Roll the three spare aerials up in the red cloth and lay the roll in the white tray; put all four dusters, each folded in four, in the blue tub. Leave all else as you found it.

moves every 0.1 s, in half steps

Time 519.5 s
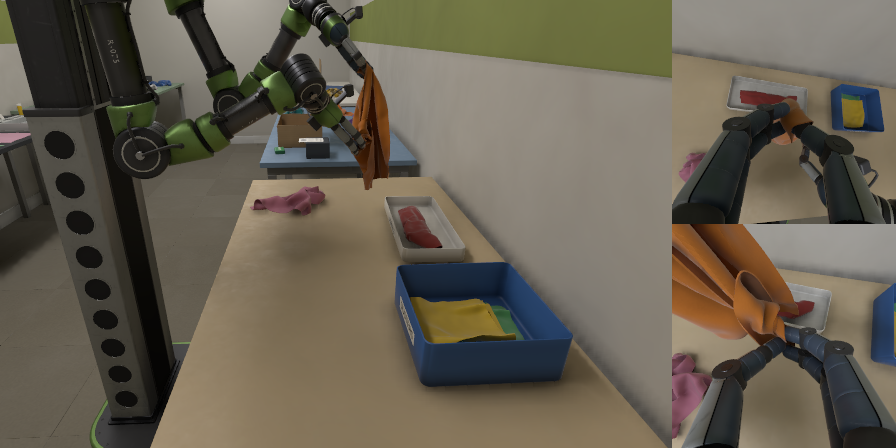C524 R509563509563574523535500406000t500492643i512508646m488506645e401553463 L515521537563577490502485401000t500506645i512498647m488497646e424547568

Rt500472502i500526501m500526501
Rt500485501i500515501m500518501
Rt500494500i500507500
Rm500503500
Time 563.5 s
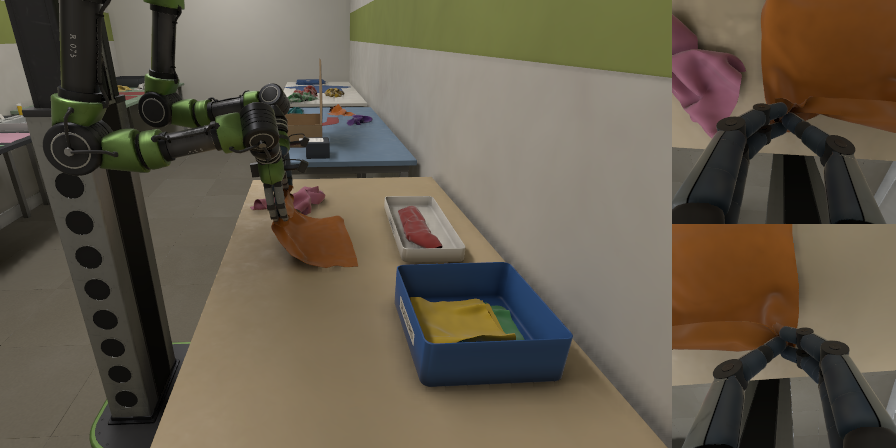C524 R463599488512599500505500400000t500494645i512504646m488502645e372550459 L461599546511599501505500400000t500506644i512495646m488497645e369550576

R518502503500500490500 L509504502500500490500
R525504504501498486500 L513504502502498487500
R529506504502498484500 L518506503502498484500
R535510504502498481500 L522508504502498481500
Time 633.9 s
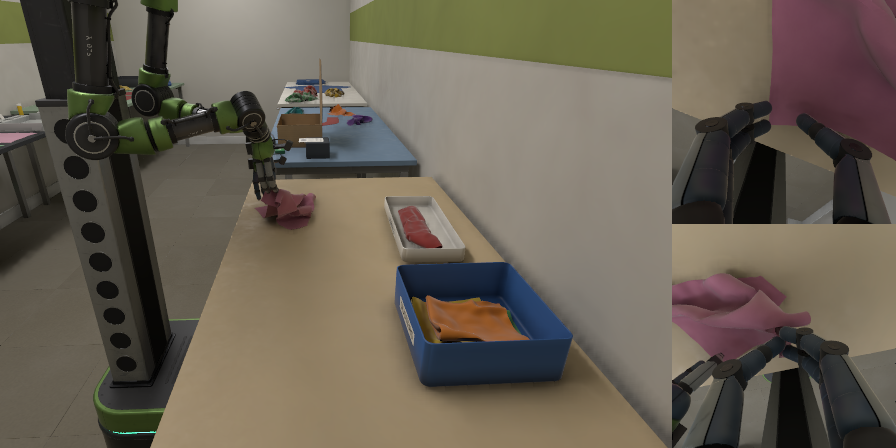C524 R451599540514599498491499400000t500493645i512504647m488504646e362551491 L438622581500600500544500410027t500522646i512479647m488479646e348548614

L494522481
L497522488
L498520493
L498516496
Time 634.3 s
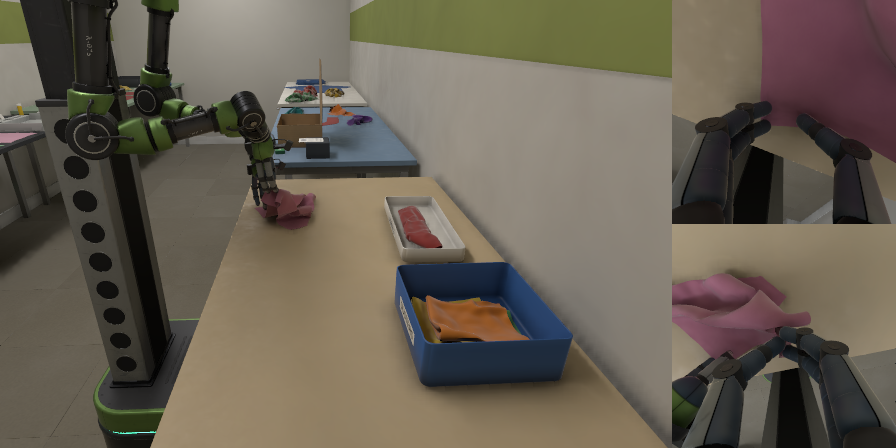C524 R451599540514599498491499400000t500493645i512504647m488504646e362551491 L438626579500600500544500410027t500522646i512479647m488479646e349549616

hold
hold
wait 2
L500500500
L500502500
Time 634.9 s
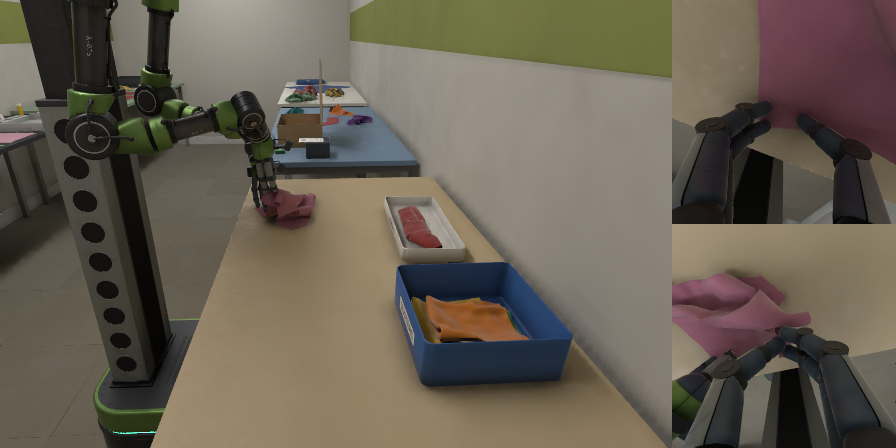C524 R451599540514599498491499400000t500493645i512504647m488504646e362551491 L438627578500600500544500410027t500522646i512479647m488479646e350549616

L500504500
L498506499
L498506499
L498506499
hold
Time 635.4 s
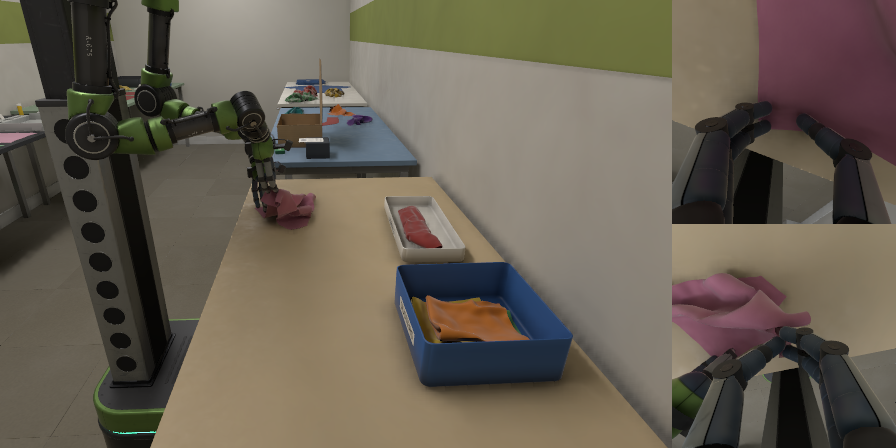C524 R451599540514599498491500400000t500493645i512504647m488504646e362551491 L438628578500600500544500410027t500522645i512479646m488479646e350549616

hold
Lt500496500i500503500m500503500
L500504497t500495500i500504500m500504500
L501504496t500495500
L501504496t500495500i500504501m500504501
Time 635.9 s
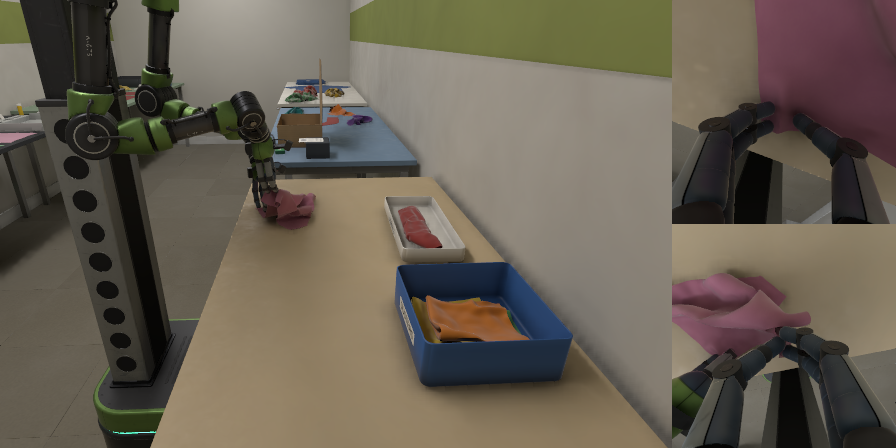C524 R451599540514599498491500400000t500493645i512504647m488504646e362551491 L438628578500600500544500410019t500518645i512482646m488482646e350549616

L501504496t500495500i500504501m500504501
L500504493t500495500i500504500
L500504493t500495500i500505500m500505500
L500504493t500495500i500505500m500505500
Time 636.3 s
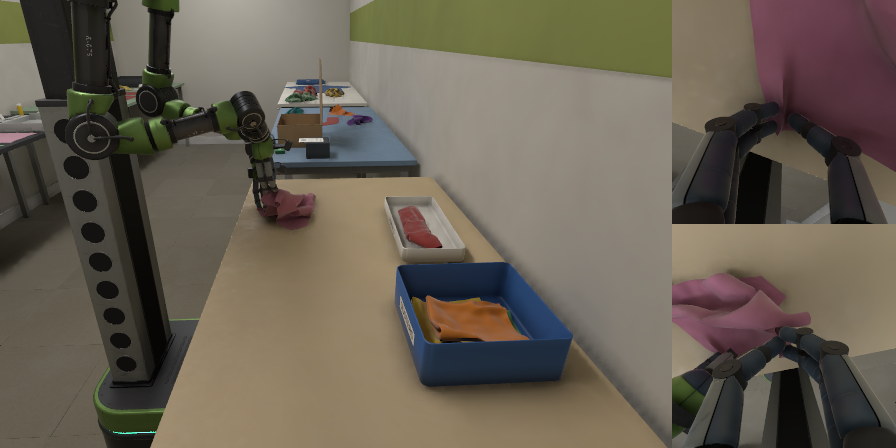C524 R451599540514599498491499400000t500493645i512504647m488504646e362551491 L439628577500600500544500410008t500512646i512487646m488487646e351549616

L502504494t500495500
Lt500495500i500504500m500504500
Lt500495500i500504500m500504500
Lt500495500i500504500m500504500
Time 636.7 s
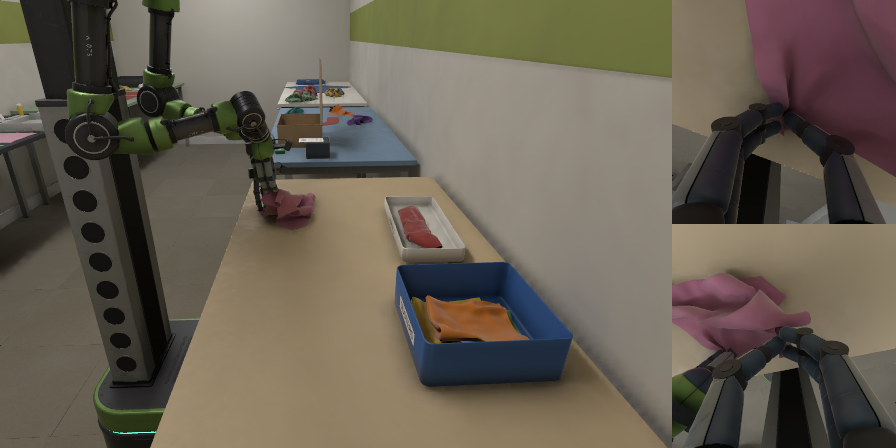C524 R451599540514599498491500400000t500493645i512504647m488504646e362551491 L439628576500600500544500410000t500507646i512491647m488491647e352549616

L496506499t500495499i500504500m500504500
Lt500499499i500505500m500505500
L497506500t500499499i500506500m500501500
Lt500492497i500505498m500505498
Lt500481491i500511494m500512494
Lt500472483i500518489m500520489
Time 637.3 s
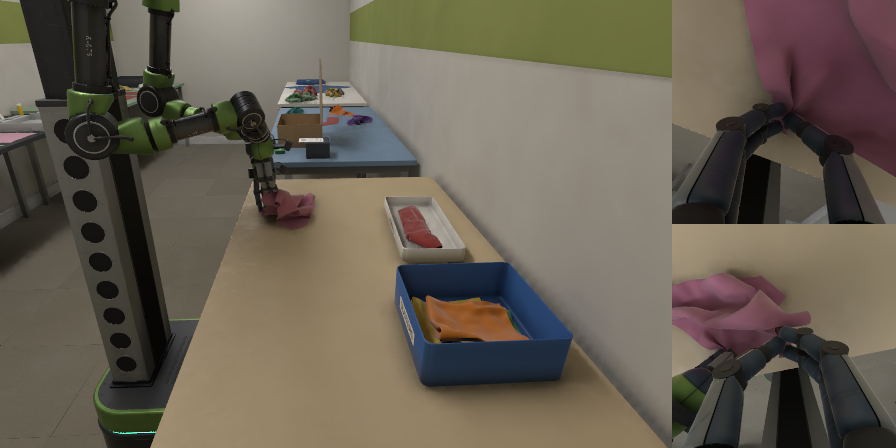C524 R451599540514599498491499400000t500493645i512504647m488504646e362551491 L439628576500600500544500410000t500507646i512494647m488492647e352549616

Lt500471481i500520488m500522488
Lt500472482i500520489m500521489
hold
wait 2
R500492497 L496488502
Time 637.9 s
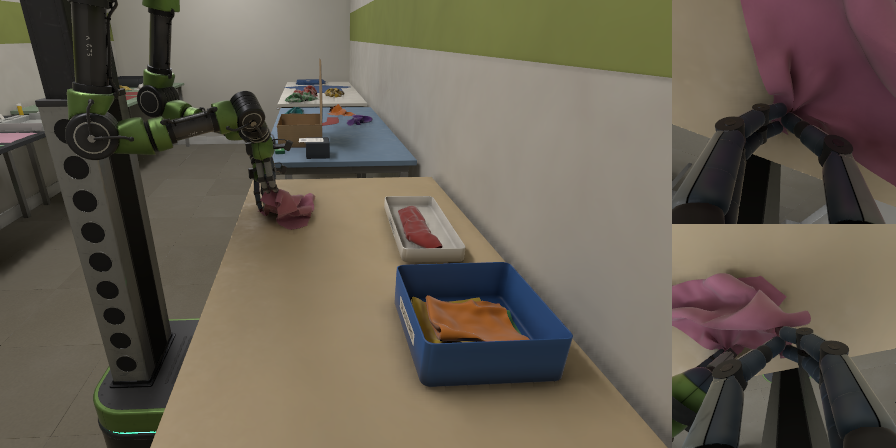C524 R451599540514599498491500400000t500493645i512504647m488504646e362551491 L439628576500600500544500410000t500506645i512495646m488493646e352549616

R500482493 L498470503500504497500
R500474490501500498500 L499454504501506496500
R500470487 L504442505502506494500
R500468487 L505436506502506494500
